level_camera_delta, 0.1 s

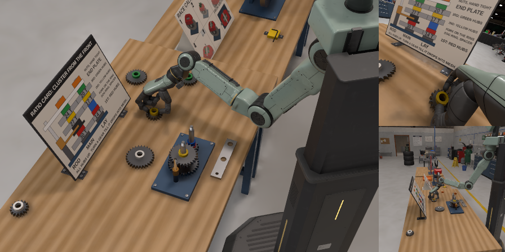R -139 1449 1366, -6 95 -30, -98 0 20, 25, tips 22 26 128, 23 87 130, 8 52 89, -13 48 79. Base. Camera 1464, 0 75 67, 100 0 0

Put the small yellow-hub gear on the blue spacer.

R500502499500500500501t500500500i500500500m500500500r500500500 B500500500
